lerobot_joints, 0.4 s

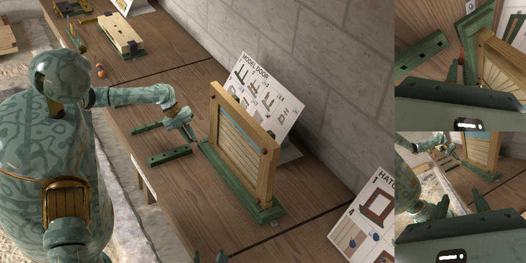R joints -1 66 3 105 -71 83 -104, 387 -295 244, 15 93 -34, 99 -16 -1, 54. L joints 10 50 -9 101 90 -74 100, 477 342 86, 44 -41 -80, 79 -24 56, 13. Torso joints 367. Base. Camera 187 -1024 1323, 17 74 -65, 98 -22 0
{"right_j1.pos": -1.1, "right_j2.pos": 65.6, "right_j3.pos": 2.7, "right_j4.pos": 105.4, "right_j5.pos": -70.7, "right_j6.pos": 83.1, "right_j7.pos": -103.5, "right_grip.pos": 49, "left_j1.pos": 10.2, "left_j2.pos": 50.0, "left_j3.pos": -9.0, "left_j4.pos": 101.4, "left_j5.pos": 89.6, "left_j6.pos": -73.9, "left_j7.pos": 99.5, "left_grip.pos": 12, "t1.pos": 367.4, "forward.pos": 0.0, "left.pos": 0.0, "turn_left.pos": 0.0}

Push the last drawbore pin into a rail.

{"right_j1.pos": -1.1, "right_j2.pos": 65.6, "right_j3.pos": 2.6, "right_j4.pos": 105.4, "right_j5.pos": -70.7, "right_j6.pos": 83.1, "right_j7.pos": -103.6, "right_grip.pos": 49, "left_j1.pos": 10.4, "left_j2.pos": 46.7, "left_j3.pos": -14.4, "left_j4.pos": 108.9, "left_j5.pos": 63.9, "left_j6.pos": -74.4, "left_j7.pos": 91.2, "left_grip.pos": 0, "t1.pos": 367.8, "forward.pos": 0.0, "left.pos": 0.0, "turn_left.pos": 0.0}
